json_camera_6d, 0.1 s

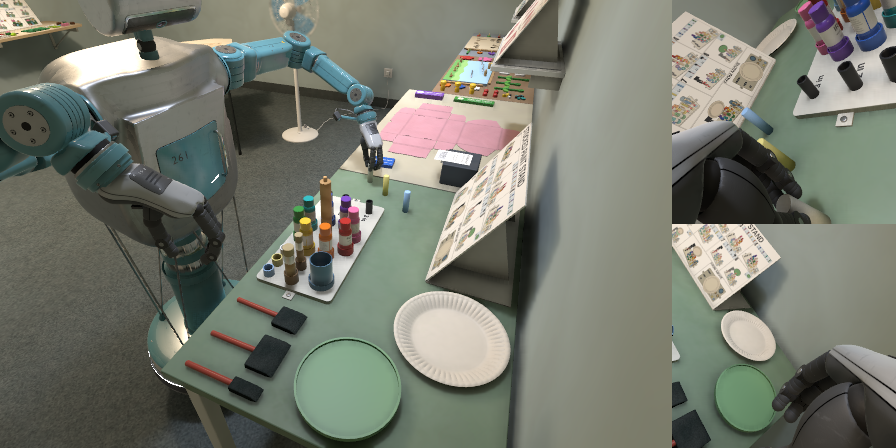R -205 36 527, 1 79 61, 100 3 -6, 36, tips 15 21 124, 22 72 125, 4 72 125. L 113 -191 1231, 1 80 60, -44 -54 72, 13, tips 15 -30 125, 21 -58 126, 4 -59 126. Base. Camera 1419, -1 -79 -61
{"right": {"position": [-0.205, 0.036, 0.527], "rotation": [0.071, -0.608, 0.791, 0.997, 0.034, -0.063], "gripper": 0.036, "thumb": [0.015, 0.021, 0.124], "index": [0.022, 0.072, 0.125], "middle": [0.004, 0.072, 0.125]}, "left": {"position": [0.113, -0.191, 1.231], "rotation": [-0.899, 0.275, -0.341, -0.438, -0.539, 0.720], "gripper": 0.013, "thumb": [0.015, -0.030, 0.125], "index": [0.021, -0.058, 0.126], "middle": [0.004, -0.059, 0.126]}, "base": [0.000, 0.000, 0.000]}

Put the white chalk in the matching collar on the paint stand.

{"right": {"position": [-0.205, 0.036, 0.527], "rotation": [0.071, -0.608, 0.791, 0.997, 0.034, -0.063], "gripper": 0.036, "thumb": [0.015, 0.021, 0.124], "index": [0.021, 0.072, 0.125], "middle": [0.004, 0.071, 0.125]}, "left": {"position": [0.112, -0.198, 1.225], "rotation": [-0.899, 0.275, -0.341, -0.438, -0.539, 0.720], "gripper": 0.000, "thumb": [0.016, -0.043, 0.122], "index": [0.020, -0.055, 0.124], "middle": [0.004, -0.055, 0.124]}, "base": [0.000, 0.000, 0.000]}
